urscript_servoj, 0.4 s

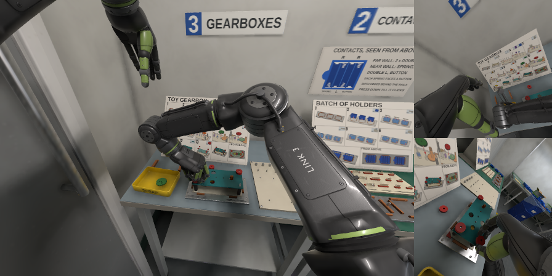R joints 117 13 -125 78 118 -109 172, 472 -165 62, -1 -2 -100, -51 -86 3, 17, tips 15 31 124, 24 62 125, 6 63 125, -10 43 56, -22 42 50. L joints 132 -10 -82 32 96 -92 27, 524 -82 390, -1 0 -100, -94 34 1, 96, tips 15 12 123, 21 -106 124, 4 -106 125, -13 -107 121, -28 -104 102. Torso joints 258. Base. Camera 106 -39 445, 79 -37 -50, -42 -91 0
servoj([2.0433, 0.2187, -2.1760, 1.3619, 2.0665, -1.9062, 3.0075]) # right
rq_move(211) # right
set_thumb([0.015, 0.031, 0.124]) # right
set_index([0.024, 0.062, 0.125]) # right
set_middle([0.006, 0.063, 0.125]) # right
set_ring([-0.010, 0.043, 0.056]) # right
set_little([-0.022, 0.042, 0.050]) # right
servoj([2.3018, -0.1707, -1.4238, 0.5515, 1.6802, -1.6005, 0.4675]) # left
rq_move(0) # left
set_thumb([0.015, 0.012, 0.123]) # left
set_index([0.021, -0.106, 0.124]) # left
set_middle([0.004, -0.106, 0.125]) # left
set_ring([-0.013, -0.107, 0.121]) # left
set_little([-0.028, -0.104, 0.102]) # left
set_torso([0.258])
set_base([0.000, 0.000, 0.0000])

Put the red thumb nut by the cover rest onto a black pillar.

servoj([2.0464, 0.2223, -2.1704, 1.3835, 2.0404, -1.9017, 2.9664]) # right
rq_move(250) # right
set_thumb([0.016, 0.042, 0.121]) # right
set_index([0.023, 0.057, 0.123]) # right
set_middle([0.006, 0.058, 0.123]) # right
servoj([2.3021, -0.1702, -1.4238, 0.5526, 1.6802, -1.6005, 0.4682]) # left
set_ring([-0.013, -0.106, 0.121]) # left
set_little([-0.028, -0.103, 0.103]) # left
set_base([0.000, 0.000, -0.0003])
